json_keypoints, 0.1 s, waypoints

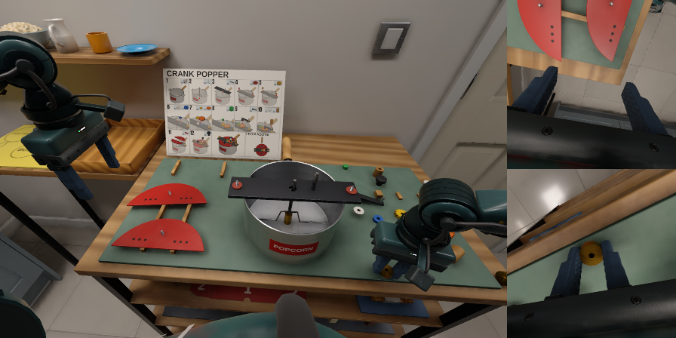R 352 -232 865, 0 0 -100, 15 99 0, 25. L 364 360 1032, 0 -1 -100, -100 -8 0, 78. Base. Head 9 41. Camera 113 13 1312, 75 12 -65, 16 -99 0
{"right": {"points": [352.8, -231.9, 985.0, 348.9, -254.0, 864.9, 355.7, -209.5, 865.0]}, "left": {"points": [363.9, 361.0, 1152.1, 315.6, 356.1, 1032.0, 413.0, 364.2, 1032.2]}, "base": [0.0, 0.0, 0.000], "head": [0.159, 0.708]}

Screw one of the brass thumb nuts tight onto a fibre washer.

{"right": {"points": [352.8, -231.9, 991.0, 350.8, -241.7, 871.0, 353.9, -221.7, 871.0]}, "left": {"points": [364.7, 361.5, 1151.5, 316.3, 355.7, 1031.5, 413.7, 364.2, 1031.6]}, "base": [0.0, -0.2, 0.000]}
